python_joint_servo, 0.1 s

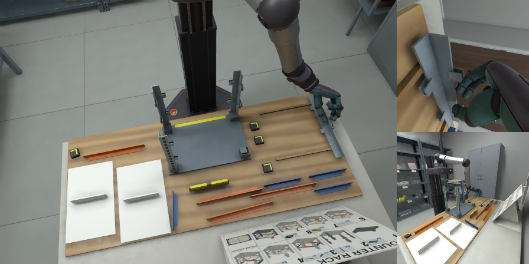R joints -24 101 26 80 -8 -57 -95, 473 391 50, 81 -1 -59, 1 100 0, 17, tips 15 31 125, 24 62 125, 6 62 125, -10 40 66, -22 39 60. Torso joints 972. Base. Camera 931 -137 992, -47 4 -88, 19 98 -5
arm.servo_j([-0.424, 1.756, 0.447, 1.401, -0.141, -0.991, -1.660])
arm.gripper.move(0.017)
arm.move_thumb(0.015, 0.031, 0.125)
arm.move_index(0.024, 0.062, 0.125)
arm.move_middle(0.006, 0.062, 0.125)
arm.move_ring(-0.010, 0.040, 0.066)
arm.move_little(-0.022, 0.039, 0.060)
torso.move(0.972)
base.move(0.000, 0.000, 0.000)

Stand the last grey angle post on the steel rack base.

arm.servo_j([-0.434, 1.801, 0.438, 1.346, -0.159, -0.984, -1.643])
arm.move_thumb(0.015, 0.030, 0.125)
arm.move_ring(-0.010, 0.041, 0.066)
arm.move_little(-0.021, 0.039, 0.060)
